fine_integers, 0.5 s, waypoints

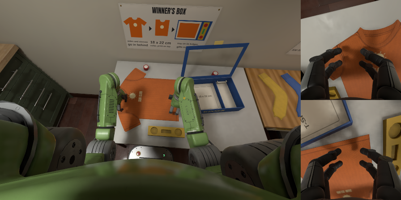R 406 -128 64, 0 0 -100, -98 22 0, 46, tips 18 -31 147, 18 31 146, -18 31 146, -18 -31 146. L 407 216 59, 0 0 -100, 98 -22 0, 45, tips 18 31 147, 18 -31 147, -18 -31 147, -18 31 147. Base. Camera 94 5 787, 44 3 -90, 7 -100 0
40560,-12799,6390,19646,-24485,-33,4560,1842,-3082,14674,1842,3079,14629,-1842,3078,14629,-1842,-3079,14629,40703,21606,5927,-24504,-19656,51,4512,1842,3054,14651,1842,-3059,14658,-1842,-3059,14657,-1842,3061,14657,0,0,0

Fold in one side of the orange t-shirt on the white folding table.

40694,-12763,2498,22179,-22300,61,4578,1842,-3106,14678,1842,3175,14672,-1842,3175,14672,-1842,-3175,14672,40811,21842,2524,-22311,-22127,9,4536,1842,3137,14703,1842,-3111,14580,-1842,-3111,14580,-1842,3111,14580,18,-7,-1
